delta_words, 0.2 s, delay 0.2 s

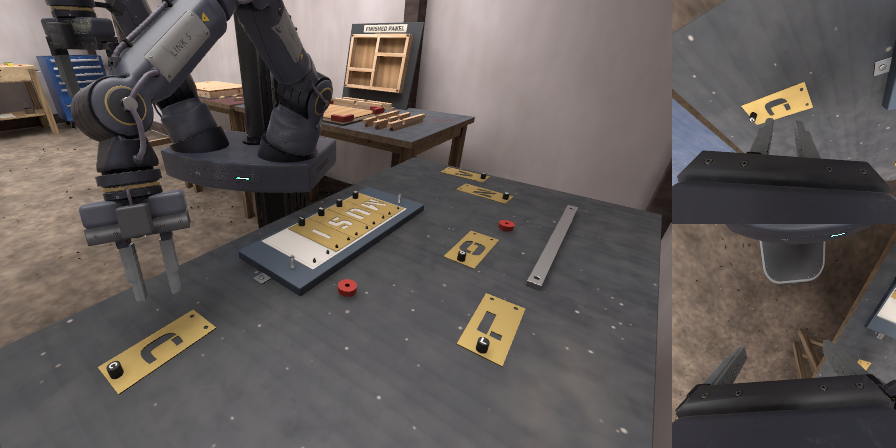R -453 93 687, 0 100 0, 96 0 -27, 110. L -234 289 352, 13 95 -29, 92 -1 40, 30. Base. Camera 372, 0 48 88, 100 0 0

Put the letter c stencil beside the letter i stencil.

R right 0 L left 37 down 22 near 67 tipnear 4 ccw 13 tipright 2 B500500500
